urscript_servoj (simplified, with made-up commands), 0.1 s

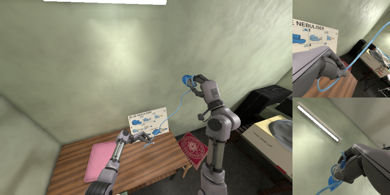R joints 41 3 105 38 -37 -23, 711 -191 753, 90 35 -26, 23 13 97, 26, tips 15 25 125, 22 65 125, 5 68 126, -12 43 56, -28 40 51. L joints 37 -3 47 63 -62 -3, 625 23 265, -23 -88 -42, -97 19 14, 0, tips 15 -37 126, 21 -53 126, 5 -51 127, -12 -43 56, -28 -40 51. Torso joints 704. Base. Head 6 40. Camera 245 9 1028, 76 8 -64, 10 -99 0
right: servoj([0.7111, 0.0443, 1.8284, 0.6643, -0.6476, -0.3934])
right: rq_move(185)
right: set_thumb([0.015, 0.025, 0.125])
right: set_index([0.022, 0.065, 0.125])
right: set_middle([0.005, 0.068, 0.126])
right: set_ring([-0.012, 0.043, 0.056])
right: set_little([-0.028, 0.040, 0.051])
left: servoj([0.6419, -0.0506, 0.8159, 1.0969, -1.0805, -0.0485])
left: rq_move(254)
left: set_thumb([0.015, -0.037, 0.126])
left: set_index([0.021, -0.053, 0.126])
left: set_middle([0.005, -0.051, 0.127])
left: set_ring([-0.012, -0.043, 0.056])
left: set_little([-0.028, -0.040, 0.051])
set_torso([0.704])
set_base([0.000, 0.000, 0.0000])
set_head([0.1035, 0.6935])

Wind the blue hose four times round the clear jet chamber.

right: servoj([0.7422, -0.0216, 1.7654, 0.8139, -0.5348, -0.3429])
right: rq_move(224)
right: set_thumb([0.019, 0.062, 0.111])
right: set_index([0.021, 0.048, 0.119])
right: set_middle([0.005, 0.049, 0.118])
right: set_little([-0.027, 0.040, 0.051])
left: servoj([0.6027, -0.0482, 0.8595, 1.1375, -1.0560, 0.0471])
left: rq_move(255)
left: set_thumb([0.016, -0.055, 0.120])
left: set_index([0.020, -0.045, 0.123])
left: set_middle([0.005, -0.043, 0.123])
left: set_little([-0.027, -0.039, 0.051])
set_base([0.000, 0.000, 0.0003])
set_head([0.1014, 0.6940])
